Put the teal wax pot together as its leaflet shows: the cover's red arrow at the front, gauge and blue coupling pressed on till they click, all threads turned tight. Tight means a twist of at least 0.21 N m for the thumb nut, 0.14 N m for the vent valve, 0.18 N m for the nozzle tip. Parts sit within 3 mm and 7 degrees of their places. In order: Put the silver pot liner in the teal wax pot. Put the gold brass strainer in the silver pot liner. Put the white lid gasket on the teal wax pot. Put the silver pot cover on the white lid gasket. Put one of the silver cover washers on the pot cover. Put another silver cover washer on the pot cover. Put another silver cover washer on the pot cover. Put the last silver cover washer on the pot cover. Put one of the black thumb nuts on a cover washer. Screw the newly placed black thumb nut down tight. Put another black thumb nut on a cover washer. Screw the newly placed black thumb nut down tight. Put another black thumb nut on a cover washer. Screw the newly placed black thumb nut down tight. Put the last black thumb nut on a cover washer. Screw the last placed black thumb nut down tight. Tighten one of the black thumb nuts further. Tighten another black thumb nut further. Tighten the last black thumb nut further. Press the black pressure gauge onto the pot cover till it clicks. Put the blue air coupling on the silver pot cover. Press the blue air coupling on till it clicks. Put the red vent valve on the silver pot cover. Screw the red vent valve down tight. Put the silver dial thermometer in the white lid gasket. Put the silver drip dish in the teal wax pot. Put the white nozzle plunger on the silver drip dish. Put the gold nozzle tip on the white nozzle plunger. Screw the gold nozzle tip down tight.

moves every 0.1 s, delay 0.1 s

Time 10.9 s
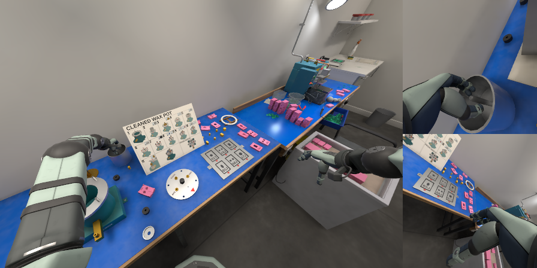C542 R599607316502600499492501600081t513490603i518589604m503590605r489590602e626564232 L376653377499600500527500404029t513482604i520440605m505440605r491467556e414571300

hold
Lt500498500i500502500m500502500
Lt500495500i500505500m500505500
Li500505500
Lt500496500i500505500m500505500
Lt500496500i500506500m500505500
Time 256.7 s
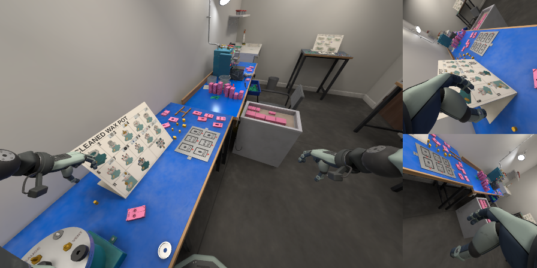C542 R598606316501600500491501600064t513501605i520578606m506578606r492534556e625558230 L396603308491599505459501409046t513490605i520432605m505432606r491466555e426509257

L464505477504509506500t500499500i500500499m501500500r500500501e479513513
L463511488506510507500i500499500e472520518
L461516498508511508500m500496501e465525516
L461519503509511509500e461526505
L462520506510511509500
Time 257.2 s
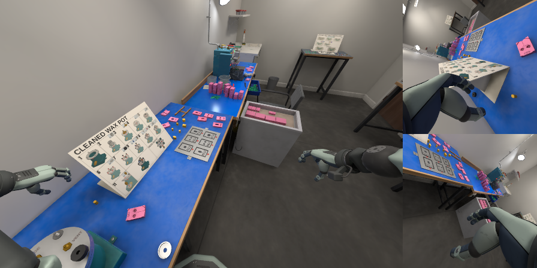C542 R598606316501600500491501600064t513501605i520578606m506578606r492534556e625558230 L376609301480596519442504419043t513488605i520433605m506432605r491466556e413518264

L467522511510511509500
L473525517510510509500
L479529524510509508500
L483531528510509507500
L485530528509508506500
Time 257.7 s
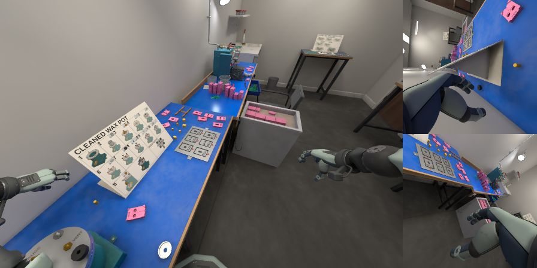C542 R598606316501600500491500600064t513501605i520578606m506578606r492534556e625558231 L360623312471586541426507434044t513489605i520432605m505432605r491466556e394535263

L487527525508506506500
L490521518507505505500
L494513511504503503500
L498505505502501502500
hold
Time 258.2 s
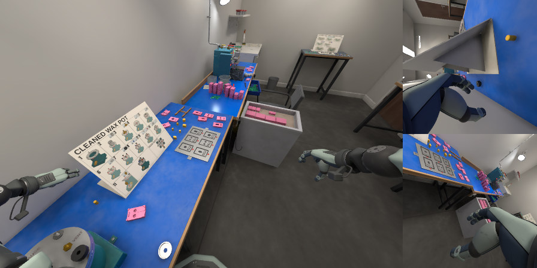C542 R599606316502600500491501600064t513501605i520578606m506578606r492534556e626558230 L354635323469579554419507442044t513489605i520432605m505432605r491466556e384552263

hold
hold
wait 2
L501499499
L502500500
hold
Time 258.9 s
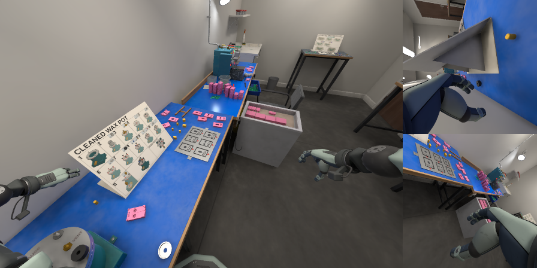C542 R599606316502600500491501600064t513501605i520578606m506578606r492534556e625558230 L354635323469578554419507442044t513489605i520432605m505432605r491466556e384552263

L501499499
hold
hold
L502501504
L504504511500501500500
L506507519
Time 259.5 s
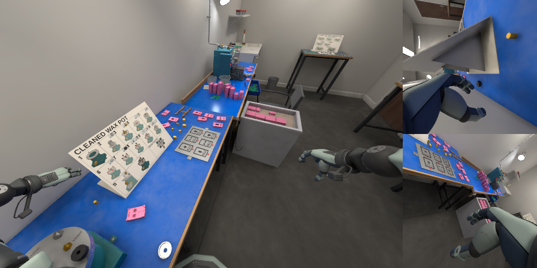C542 R599606316502600500491501600064t513501605i520578606m506578606r492534556e625558231 L355636325469578554418507443044t513489605i520432605m505432605r491466556e384552263

L508510524
L509511527
L510511528
L509510528500501500500
L509510529
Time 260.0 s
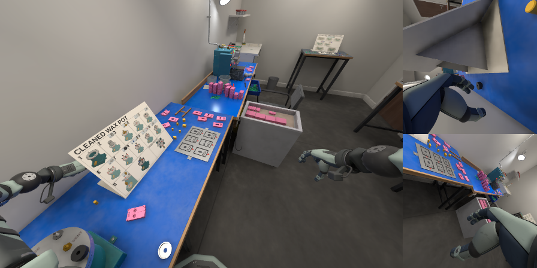C542 R599606316502600500491501600064t513501605i520578606m506578606r492534556e625558230 L360642340470579554418507443044t513489605i520432605m505432605r491466556e384558268

L509511528
L509510527
L510508526500500500500
L510507524
L509506521
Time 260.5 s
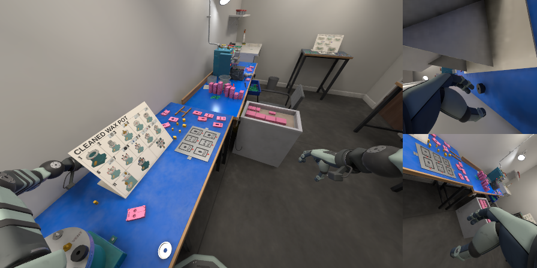C542 R599606316502600500491501600064t513501605i520578606m506578606r492534556e625559230 L365648356470579554417507444044t513489605i520432605m505432605r491466556e387568276

L509504519
L510504518
L509504517
L507503514
L505501508
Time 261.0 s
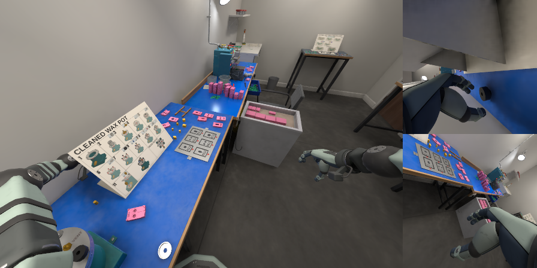C542 R598606316502600500491501600064t513501605i520578606m506578606r492534556e625559230 L369651367470579554417507445044t513489605i520432605m505432605r491466556e391576282

L503500503
L501499500
hold
hold
L500501499
L500504499
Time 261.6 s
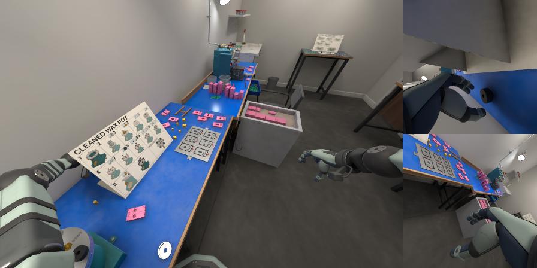C542 R598606316502600500491501600064t513501605i520578606m506578606r492534556e625559230 L370652368470579554417507445044t513489605i520432605m505432605r491466556e392578284

L500508498
L501510498
L501510499500499500500
L501509499
L501507499
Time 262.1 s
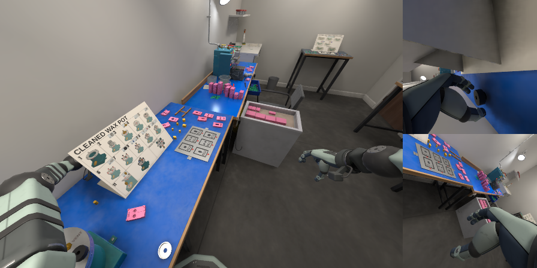C542 R598606316502600500491501600064t513501605i520578606m506578606r492534556e625559230 L371657368470579554417506444044t513489605i520432605m505432605r491466556e393582284

L500504499
hold
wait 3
Lt500497500i500502500m500502500
Lt500494500i500505500m500505500
Lm500505500
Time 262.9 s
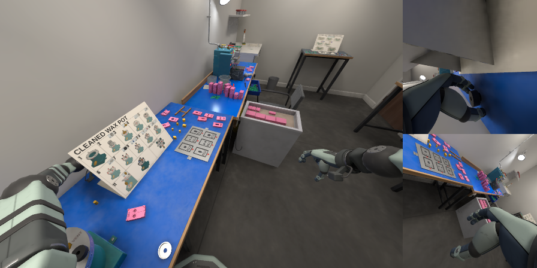C542 R598606316502600500491501600064t513501605i520578606m506578606r492534556e625559230 L371659368470579554417507444044t513489605i520433605m505432605r491466556e393585284

Lt500495500i500505500m500505500
Lt500495500i500505500m500505500
Lt500495500i500505500m500505500
Lt500495500i500505500m500505500
Lt500499500i500505500m500505500
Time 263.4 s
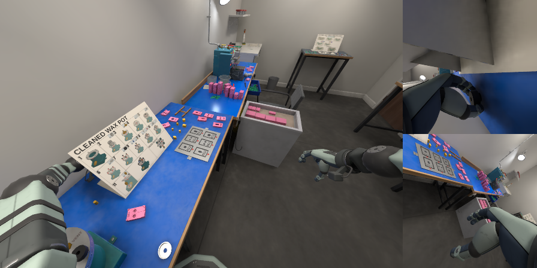C542 R598606316502600500491501600064t513501605i520578606m506578606r492534556e625559230 L371659368470579554417507444028t513481605i520440605m505440605r491466556e393585284

Lt500495499i500502500m500502499r500500499
Lt501487497i499505499m500505498r500500498
Lt502479494i499507498m500507497
Li499508497m500508497r500500497
Lt502480494i499510497m500510497
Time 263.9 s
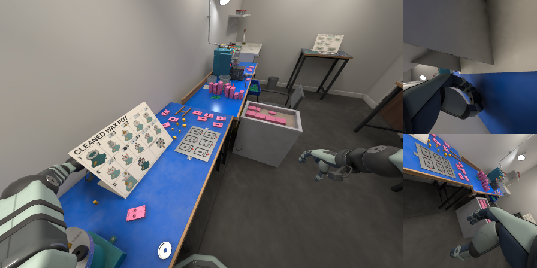C542 R598606316502600500491501600064t513501605i520578606m506578606r492534556e625559230 L371659368470579554417507444025t513479605i520442606m505442605r491466554e393585284

Lr500500498
Lr500500498
Lr500500498
hold
Lr500499498
L501496499
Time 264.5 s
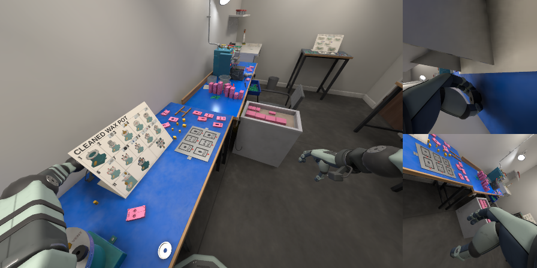C542 R598606316502600500491501600064t513501605i520578606m506578606r492534556e625559230 L371659368470579554417507444024t513479605i520442605m506442605r491466550e393585284

L501493499
L501489498r500499498
L501485497501500500500t502486497i499507499m499507498
L499484493r500499498
L496486487e492482492
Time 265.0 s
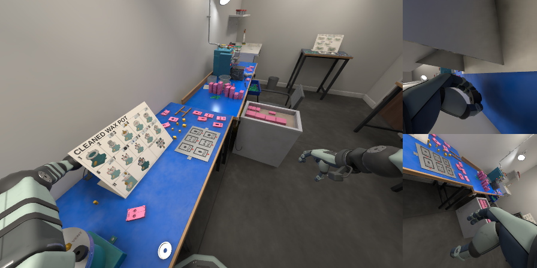C542 R598606316502600500491501600064t513501605i520578606m506578606r492534556e625559230 L371654368470578554417507444025t513479605i520442605m505442605r491464548e392580284

L493489481500501500500t501485496
L491491477
L490491475499500500500
L489490473
L490489469
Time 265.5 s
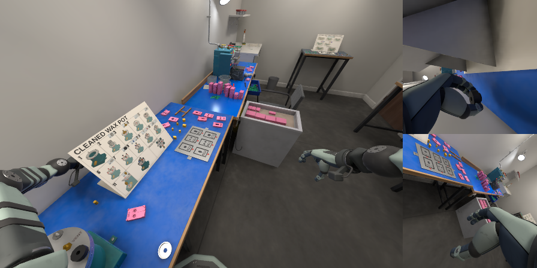C542 R599606316502600500491501600064t513501605i520578606m506578606r492534556e625559230 L366648356470579554417507444025t513479605i520442606m505442606r491464547e388570278

L490488465
L490485463500501500500
L489485462t501484495i499509497m500508497
L489485462t501482495
L491485462t501480494i499510497m500509496
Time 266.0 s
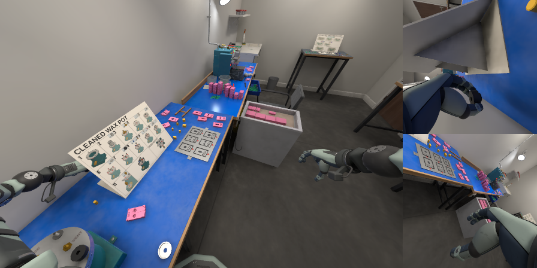C542 R598606316502600500491501600064t513501605i520578606m506578606r492534556e625558230 L359641337470579554417507444024t513479605i520442605m505442605r491464547e384559268

L494482463499499500500m500509497
L498478466499498500500t502480494
L504472468499496500500
L510468470499494500500
L513465472499493500500
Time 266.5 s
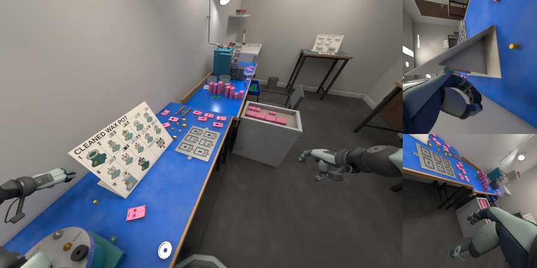C542 R599606316502600500491501600064t513501605i520578606m506578606r492534556e626558230 L358629318467579552420506440024t512479605i521442605m505443605r491464547e387546263

L514464473499492499500
L515465476500491499500
L515465481500489500500
L517466487500487501500
L518468493500485501500
